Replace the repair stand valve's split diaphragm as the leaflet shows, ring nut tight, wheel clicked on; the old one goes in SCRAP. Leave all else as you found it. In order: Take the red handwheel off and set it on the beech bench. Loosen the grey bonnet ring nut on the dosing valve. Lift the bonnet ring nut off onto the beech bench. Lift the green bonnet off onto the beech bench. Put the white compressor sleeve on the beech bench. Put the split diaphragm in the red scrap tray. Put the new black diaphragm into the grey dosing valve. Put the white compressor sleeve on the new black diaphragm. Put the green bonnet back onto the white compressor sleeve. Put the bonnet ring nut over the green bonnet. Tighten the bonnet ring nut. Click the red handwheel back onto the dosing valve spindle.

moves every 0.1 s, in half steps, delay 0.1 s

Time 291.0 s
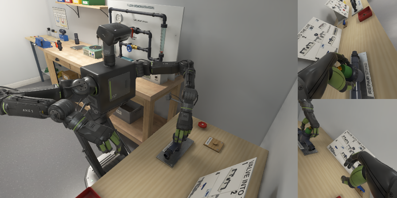C530 R474620362533594491591466475030t515524624i524569625m507570625r490540566l479539560e362588387 L550650418500600500529500596054t516489624i524420625m506421625r490457556l478458551e566591515

L495498503500516500500t499488500i500503500m501504500
hold
hold
Lt499483498i500505499m500506498r500500501l500500501
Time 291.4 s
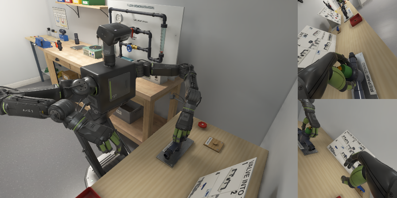C530 R474620362533594491591466475030t515524624i524569625m507570625r490540566l479539560e362588387 L550650418500600500540500591054t516489625i524420626m506420626r490457556l478458551e567597514

L498500501500506500500t500468493i499513498m500514496r500501502l501501502
L498500501500530500500t502454485i498521496m500521493l501501501
L498498501500554498500t503452484i498521496m500522493r499500500
L498498501500542500500t502452483i498523495m500524492r500499499
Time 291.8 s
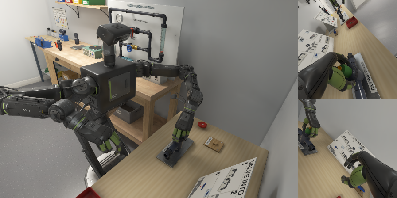C530 R474620363533594491591466475030t515524624i524569625m507570625r490540566l479539560e362588387 L550650418500600500553500585052t517487624i524421625m505421625r490458557l479459552e567599513

L496498501500518500500i498524495l500499499
Lt497453483
Lt496453483r500500499
L495498503500506500500
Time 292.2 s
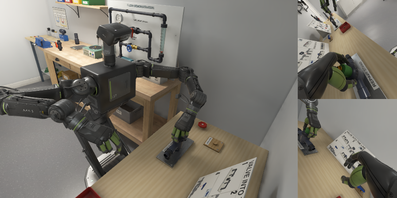C530 R474620362533594491591466475030t515524624i524569625m507570625r490540566l479539560e362588387 L550650418500600500563500578051t521487625i524421625m504422625r490457556l478458551e566601510

L495498503500524500500
L495498503500540500500t495453483
L495498503500532500500
Lt492453483
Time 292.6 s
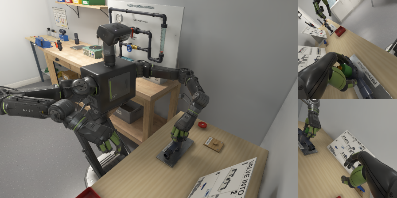C530 R474620362533594491591466475030t515524624i524569625m507570625r490540566l479539560e362588387 L550650418499600500575501566050t523486624i524421625m503422625r490457556l478458551e566603507

hold
Lt489453483m503522493
L495498503500510500500
L495498503500526498500t488453482m503523492
L495498503500542498500
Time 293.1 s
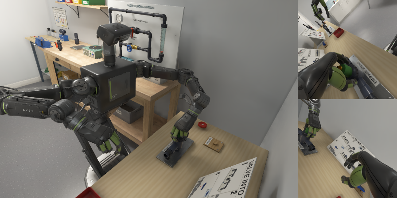C530 R474620362533594491591466475030t515524624i524569625m507570625r490540566l479539560e362588387 L550650418499600500577501564050t523486624i524421625m503422625r490457556l478458551e565603506

L495498503500534500500t488453482
hold
hold
hold
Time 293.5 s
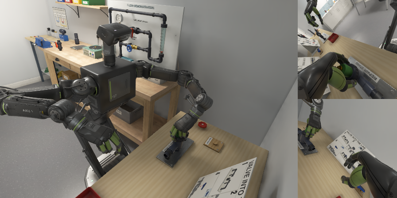C530 R474620362533594491591466475030t515524624i524569625m507570625r490540566l479539560e362588387 L550650418499600499586501550051t520487624i524420625m503422625r490457556l478458551e564604501

Lt495475495i500512498m501512497
Lt501500500i500501500m500501500
Lt501502500i500498500m500498500
Lt500503500i500495500m500495500
Lt498509499i500489500m501489500r500501502l500501501
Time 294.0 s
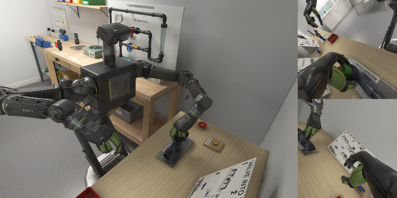C530 R474620362533594491591466475030t515524624i524569625m507570625r490540566l479539560e362588387 L549650418499600500587501549056t521491624i524420625m503421625r490457556l478458551e564604501

Lt496512499i500488500m502486500r500503503l500500503
Lt495509500i500493500m503491500r500502506l500501503
Lt496502500i500498500r500501504l501502506
L501486504t498497501
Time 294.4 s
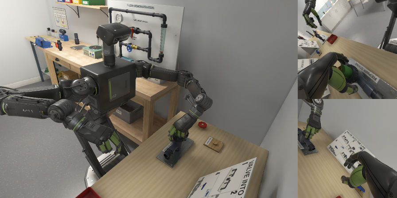C530 R474620362533594491591466475030t515524624i524569625m507570625r490540566l479539560e362588387 L549650418500600500588500548079t517502624i524408625m505408625r490460560l478459554e564604500

L501464504r500500502l500500503
L500440502r500500502l500500502e498462493
Re498504500 L500420502r500500502
L511414515500490498500r500500502
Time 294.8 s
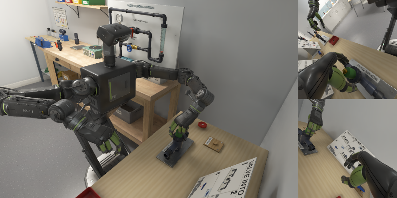C530 R474620362533594491591466475030t515524624i524569625m507570625r490540566l479539560e362589387 L549642418500600500588500548075t516498625i524408625m506408625r490459563l478460558e564600500

L530426535500472500500r500500502
L550460556500454500500r500500502
L563486570500442500500
L568512575500438502500
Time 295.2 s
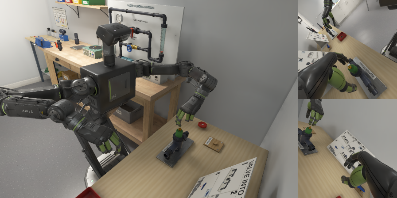C530 R474620362533594491591466475030t515524624i524569625m507570625r490540566l479539560e362588387 L557629426501600500573500568075t516498625i524408625m506408625r490459565l478460559e566593510

L566528572500438502500
L565536568500440500500
L563540568500440500500e492506591
L563542568500442500500
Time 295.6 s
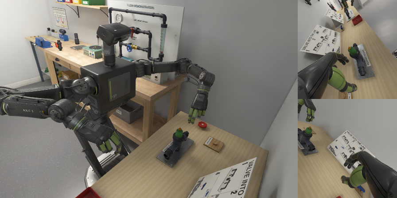C530 R474620363533594491591466475030t515524624i524569625m507570625r490540566l479539560e362588387 L572635442500600500535500594075t516498625i524408625m506408625r490459566l478460559e567595533

L563542568500442500500
L561544567500442500500
L561542567500442500500
L562542565500442498500
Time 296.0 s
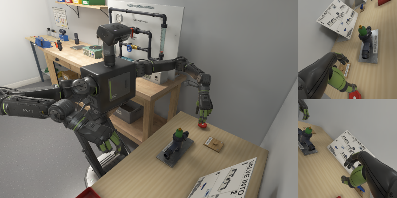C530 R474620363533594491591466475030t515524624i524569625m507570625r490540566l479539560e362589387 L586645456499600500491500600075t516498625i524408625m506408625r490459566l478460559e564597550

L560544563500442498500
L549544552500454500500e486504531
L532542535500470500500
L516530518500484500500
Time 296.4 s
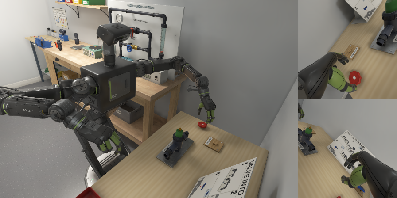C530 R474620363533594491591466475030t515524624i524569625m507570625r490540566l479539560e362588387 L598655468500600500455500589075t516498625i524408625m506408625r490459566l478460559e560600560

L504514507
hold
L498496500500500498500
hold
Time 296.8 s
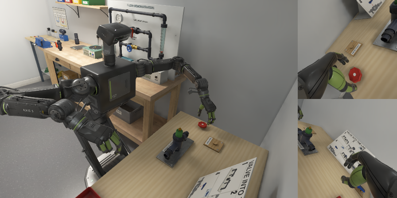C530 R474620363533594491591466475030t515524624i524569625m507570625r490540566l479539560e362588387 L599658470500600500451500587075t516498625i524408625m506408625r490459566l478460559e559600561

hold
L500504500500514500500t499501500i500499500m500499500
L500512500500528500500
L500514500500532500500
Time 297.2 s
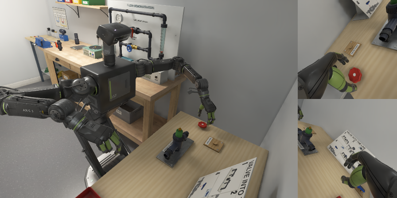C530 R474620363533594491591466475030t515524624i524569625m507570625r490540566l479539560e362588387 L599659470500600500457500590076t515499625i524408625m506408625r490459566l478460559e560601561

L498514501500532500500
L498512501498532500500
L498514501500532500500
L500514500500532500500
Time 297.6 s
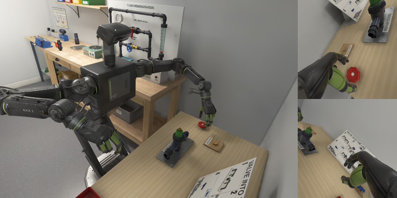C530 R474620363533594491591466475030t515524624i524569625m507570625r490540566l479539560e362588387 L599662470500600500480500598077t515499625i524408625m506407625r490459566l478460559e560603559

L500514500500534500500
L498514501500534500500
L498514501500532500500
L498514500500532500500
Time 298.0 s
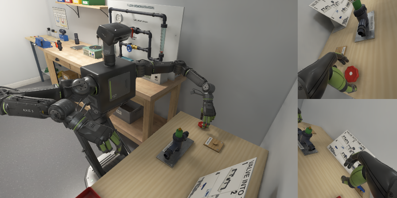C530 R474620363533594491591466475030t515524624i524569625m507570625r490540566l479539560e362588387 L599666470500600500505500600077t515499625i524408625m506407625r490459566l478460559e562606555

L500514500500532500500e508504475
L500512500498532500500
L500510502500530500500
L498506501500520500500
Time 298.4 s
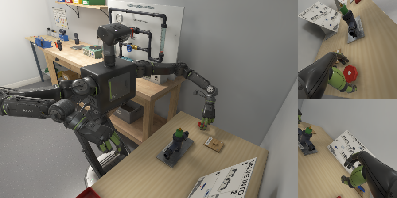C530 R474620363533594491591466475030t515524624i524569625m507570625r490540566l479539560e362589387 L599669469500600500529500596077t515499625i524408625m506407625r490459566l478460559e564607550

hold
hold
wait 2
Lt500497500i500505500m500505500
hold
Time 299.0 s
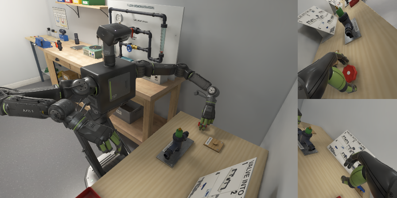C530 R474620363533594491591466475030t515524624i524569625m507570625r490540566l479539560e362589387 L599670469500600500535500594077t515499625i524408625m506407625r490459566l478460559e564608548

Li500505500m500505500
Lt500497500i500505500m500505500
Lt500497500i500505500m500505500
Li500505500m500505500
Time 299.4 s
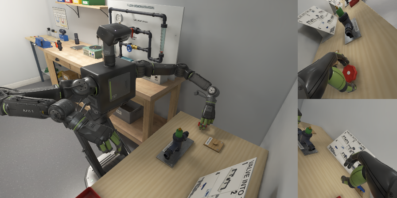C530 R474620363533594491591466475030t515524624i524569625m507570625r490540566l479539560e362589387 L599670469500600500535500594066t515496625i524415625m506414625r490459566l478460559e564608548

Lt500497500i500505500m500505500
Lt500497500i500505500m500505500
Lt500497500i500505500m500505500
Lt500497500i500505500m500505500
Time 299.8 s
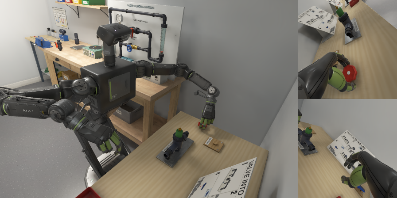C530 R474620363533594491591466475030t515524624i524569625m507570625r490540566l479539560e362589387 L599670469500600500534500594057t515492625i524421625m506420626r490459566l478460559e564608548

Lt500497500i500505500m500505500
Lt500501500i500502500m500505500
Lt500494500i500502500m500503499
Lt501481498i499507499m500507498r500500498l501500498
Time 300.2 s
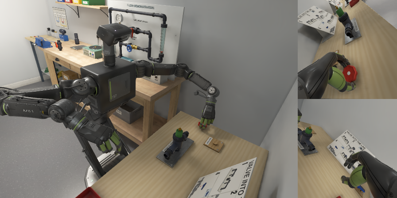C530 R474620363533594491591466475030t515524624i524569625m507570625r490540566l479539560e362589387 L599670469500600500534500594053t515493625i524424625m506425626r490459566l478460559e564608548

Lt502468495i498513497m500511496r500500497
Lt502467494i498515497m500514496l501500497
L498496501t502466493i498518496m500517495r500500497
L500478502r500500497l500500498
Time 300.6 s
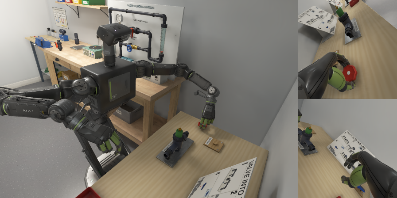C530 R474620363533594491591466475030t515524624i524569625m507570625r490540566l479539560e362589387 L599670469500600500534500594050t515489625i523425625m506425625r490460563l479460556e564608548

L500454502l500500498
L493430496500498498500r500500497l500500498
L485416488500496500500
L469420469500490500500r500499497l500499498
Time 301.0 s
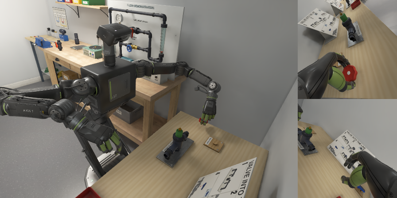C530 R474620363533594491591466475030t515524624i524569625m507570625r490540566l479539560e362589387 L598659469500600500533500594049t515489625i524425625m506425625r491460560l479460554e564606549

L452434453502484500500e501468494
L442442442500482500500e503464488
L439448439500482500500r499499498l500499498
L437450439500482500500
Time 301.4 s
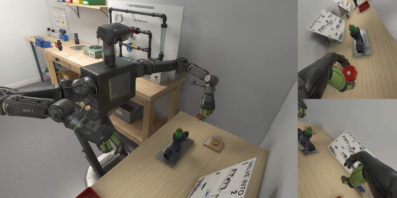C530 R474620363533594491591466475030t515524624i524569625m507570625r490540566l479539560e362589387 L588645458500600500522500597049t515489625i524425625m506425625r491459557l479459552e564599548

L437450439500480500500
L437450439498480500500
L439450439498480501500
L439450441500480502500e502458453
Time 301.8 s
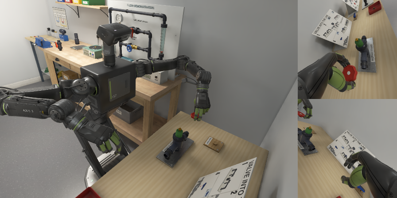C530 R474620363533594491591466475030t515524624i524569625m507570625r490540566l479539560e362589387 L574635444500600500508500600049t515489625i524425625m506425625r490458556l478459551e565593542

L437452439500480500500e499452448
L436460436500480500500e496454441
L434470436500478500500
L436486436500478500500
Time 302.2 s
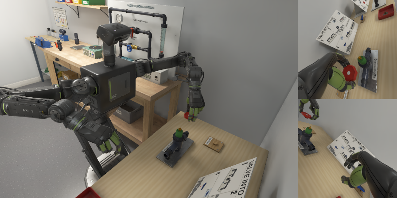C530 R474620362533594491591466475030t515524624i524569625m507570625r490540566l479539560e362588387 L561626430500600500493500600049t515489625i524425625m506425625r490458556l478459551e565583531

L439500441498480500500
L458516461498486500500
L478526482
L492520498
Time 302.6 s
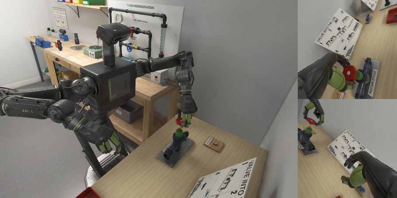C530 R474620362533594491591466475030t515524624i524569625m507570625r490540566l479539560e362588387 L550627418500600500481500598049t515489625i524425625m506425625r490458556l478459551e564578517

hold
hold
hold
hold
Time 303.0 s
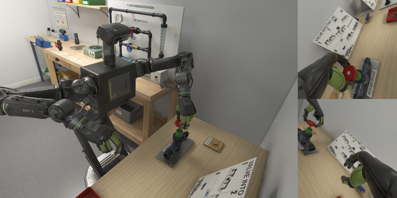C530 R474620363533594491591466475030t515524624i524569625m507570625r490540566l479539560e362588387 L550629418500600500481500598049t515489625i524425625m506425625r490458556l478459551e564579516

hold
L500506498
L501516496500502500500
L500518498
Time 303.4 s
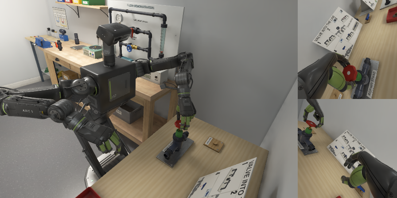C530 R474620362533594491591466475030t515524624i524569625m507570625r490540566l479539560e362588387 L549630417500600500481500598049t515489625i524425625m506425625r490458556l478459551e564579516

L501514502e499500496
L501512502
hold
hold
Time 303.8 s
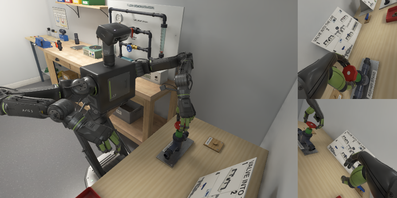C530 R474620363533594491591466475030t515524624i524569625m507570625r490540566l479539560e362588387 L549631417501600499482501598049t515490625i524425625m506426625r490458556l478459551e564580515

L503506503
L503500503
L504500501
hold
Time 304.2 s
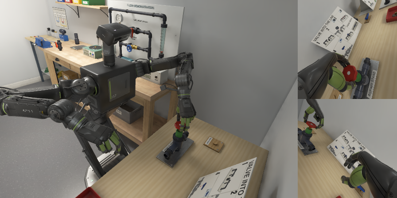C530 R474620362533594491591466475030t515524624i524569625m507570625r490540566l479539560e362589387 L550631417500600500482500598049t515490625i524426625m506426625r490458556l478459551e564579515

L503500503
L503500505
L500500506
L499500506
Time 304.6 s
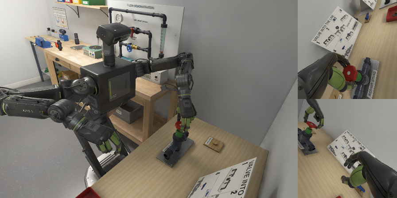C530 R474620362533594491591466475030t515524624i524569625m507570625r490540566l479539560e362589387 L550631417500600500482500598049t515490625i524426625m506426625r490458556l478459551e564580515

L497500505
L495500505
L495500503
L496500501
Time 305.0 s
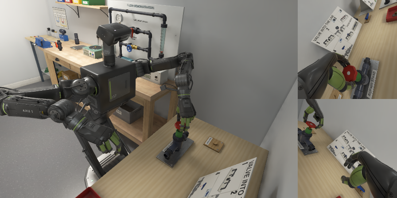C530 R474620362533594491591466475030t515524624i524569625m507570625r490540566l479539560e362589387 L550631417500600500482500598049t514490625i524426625m506426625r490458556l478459551e564580516

L498500500
L500500498
L502500499
L504502501
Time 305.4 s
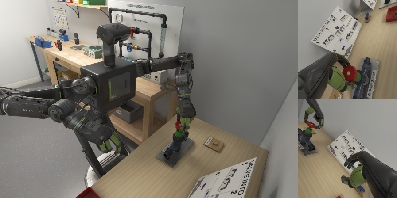C530 R474620363533594491591466475030t515524624i524569625m507570625r490540566l479539560e362588387 L550631417500600500482500598049t514490625i523426625m506426625r490458556l478459551e564580515

L501502502
hold
L499506504
L499510504
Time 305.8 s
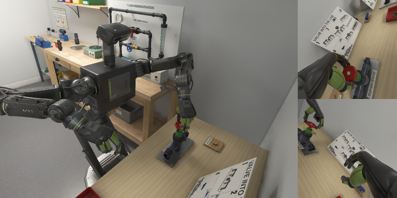C530 R474620362533594491591466475030t515524624i524569625m507570625r490540566l479539560e362588387 L550631417500600500482500598049t514490625i523426625m506426625r490458556l478459551e564580515

hold
hold
hold
L501504502500486500500
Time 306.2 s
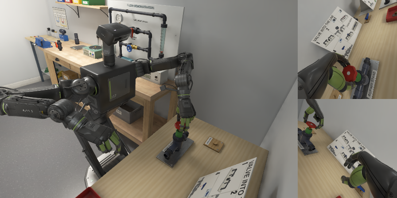C530 R474620363533594491591466475030t515524624i524569625m507570625r490540566l479539560e362588387 L550631417501600500482501598049t514490625i523426625m506426625r490458556l478459551e564580515

L501498502500474500500
L502498500500482500500
L502500500
L503500503500498500500
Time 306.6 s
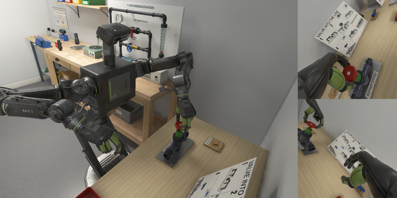C530 R474620362533594491591466475030t515524624i524569625m507570625r490540566l479539560e362589387 L550631417500600500470500596049t514490625i524426625m506426625r490458556l478459551e563578514

L503500505
L500500506
hold
L497500505
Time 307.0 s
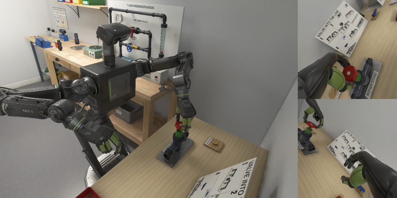C530 R474620362533594491591466475030t515524624i524569625m507570625r490540566l479539560e362589387 L550631417500600500470500595049t514490625i524426625m506426625r490458556l478459551e563578514

hold
L495502503t504465492i499516496r500499500
L496502501
L498502500
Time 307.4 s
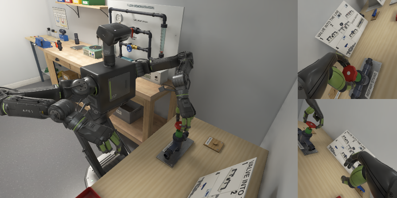C530 R474620362533594491591466475030t515524624i524569625m507570625r490540566l479539560e362588387 L550631417501600500470500595049t514490624i524426625m506426625r490458556l478459551e563578514

L500502498
hold
L502502500
L501502502t505465493
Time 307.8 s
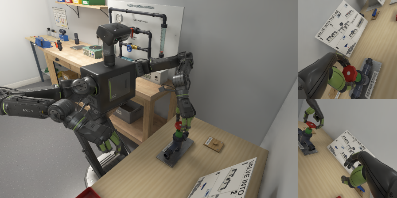C530 R474620363533594491591466475030t515524624i524569625m507570625r490540566l479539560e362588387 L550631417501600500470500595049t514490624i524426625m506426625r490458556l478459551e563578514

L501502504
L499506504
L499510504
hold
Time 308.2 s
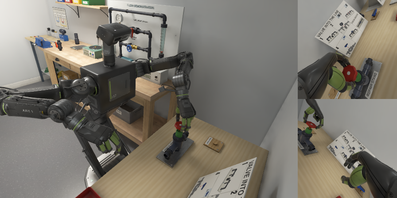C530 R474620362533594491591466475030t515524624i524569625m507570625r490540566l479539560e362589387 L550631417501600500470500595049t515490624i524426625m506426625r490458556l478459551e563578514

hold
hold
L499506504500514502500
L499504504500528502500e504510507
L500500502500532502500
